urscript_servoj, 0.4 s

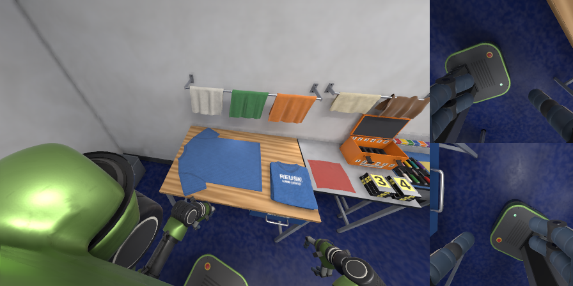R joints 26 -18 127 34 -87 124, 367 -291 1012, 0 1 -100, -82 -57 0, 60, tips 0 -39 145, 12 38 147, -12 38 147. L joints 2 -41 139 19 -63 150, 271 194 1013, 0 0 -100, 91 -42 0, 60, tips 0 39 146, 12 -38 147, -12 -38 146. Torso joints 790. Base. Head 29 46. Camera 100 36 1797, 61 34 -72, 48 -88 0
servoj([0.4473, -0.3201, 2.2090, 0.5996, -1.5127, 2.1658]) # right
rq_move(134) # right
set_thumb([0.000, -0.039, 0.145]) # right
set_index([0.012, 0.038, 0.147]) # right
set_middle([-0.012, 0.038, 0.147]) # right
servoj([0.0322, -0.7095, 2.4277, 0.3293, -1.1010, 2.6220]) # left
rq_move(134) # left
set_thumb([0.000, 0.039, 0.146]) # left
set_index([0.012, -0.038, 0.147]) # left
set_middle([-0.012, -0.038, 0.146]) # left
set_torso([0.790])
set_base([0.000, 0.000, 0.0000])
set_head([0.5005, 0.8007])

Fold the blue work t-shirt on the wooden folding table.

servoj([0.4479, -0.3214, 2.2103, 0.5994, -1.5133, 2.1656]) # right
servoj([0.0325, -0.7110, 2.4286, 0.3301, -1.1007, 2.6211]) # left
rq_move(135) # left
set_middle([-0.012, -0.038, 0.147]) # left
set_base([0.104, 0.052, 0.1172])
